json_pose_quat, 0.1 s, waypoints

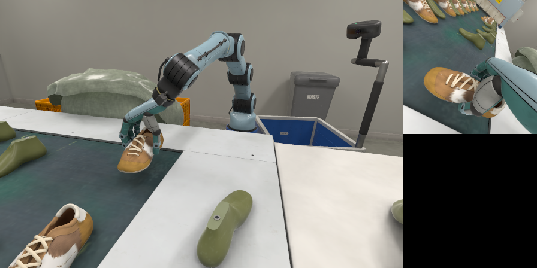R 665 742 69, 0 0 -100, 99 -17 0, 65, tips 18 13 148, 25 97 149, 5 95 149, -15 95 144, -33 94 129. Camera 464 1353 363, 3 -93 -37, -100 -4 2
{"arm": {"position": [0.665, 0.742, 0.069], "rotation": [0.001, 0.765, 0.644, -0.002], "gripper": 0.065, "thumb": [0.018, 0.013, 0.148], "index": [0.025, 0.097, 0.149], "middle": [0.005, 0.095, 0.149], "ring": [-0.015, 0.095, 0.144], "little": [-0.033, 0.094, 0.129]}}

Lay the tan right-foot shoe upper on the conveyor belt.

{"arm": {"position": [0.665, 0.761, 0.054], "rotation": [-0.001, 0.765, 0.644, 0.002], "gripper": 0.050, "thumb": [0.017, 0.036, 0.145], "index": [0.025, 0.085, 0.148], "middle": [0.005, 0.088, 0.148], "ring": [-0.015, 0.092, 0.145], "little": [-0.033, 0.093, 0.130]}}
